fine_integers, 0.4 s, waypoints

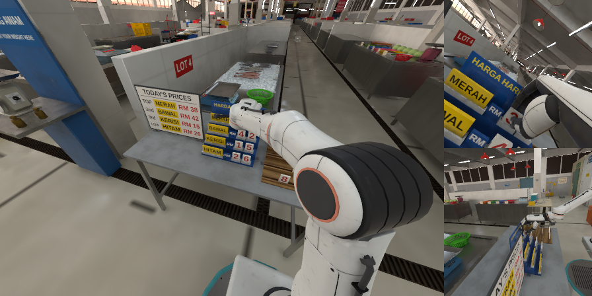R 749 317 200, 50 2 -87, 87 3 50, 15, tips 20 49 176, 34 85 178, 9 85 178, -15 61 80, -31 60 72. Base. Head 20 42. Camera 21 186 637, 70 26 -67, 34 -94 0
74912,31662,20041,19016,19588,5274,1487,2048,4895,17555,3407,8530,17789,880,8493,17796,-1466,6105,7956,-3127,5982,7227,0,0,0,3502,7270

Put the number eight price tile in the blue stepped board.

71287,27986,21041,19437,19975,4744,1687,2157,4706,17653,3405,8606,17788,880,8642,17756,-1359,5801,8803,-3097,5691,7979,-11,7,1,3473,7270
